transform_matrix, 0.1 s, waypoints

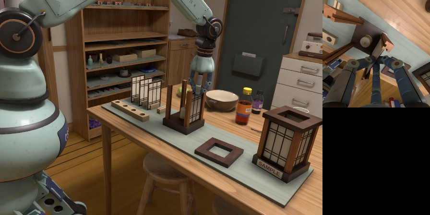R 567 135 180, -3 5 -100, 54 -84 -6, 1, tips 0 -11 147, 6 4 146, -7 4 145. Base. Camera 156 -765 510, 26 89 -38, 96 -26 6
matrix: 0.842 0.538 -0.034 0.567 0.539 -0.841 0.053 0.135 0.000 -0.063 -0.998 0.180; gripper: 0.001; thumb: 0.000 -0.011 0.147; index: 0.006 0.004 0.146; middle: -0.007 0.004 0.145
base: 0.000 0.000 0.000

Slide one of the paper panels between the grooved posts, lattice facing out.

matrix: 0.840 0.541 -0.030 0.567 0.542 -0.839 0.040 0.135 -0.004 -0.050 -0.999 0.178; gripper: 0.012; thumb: 0.000 -0.019 0.147; index: 0.014 0.008 0.146; middle: -0.014 0.008 0.146
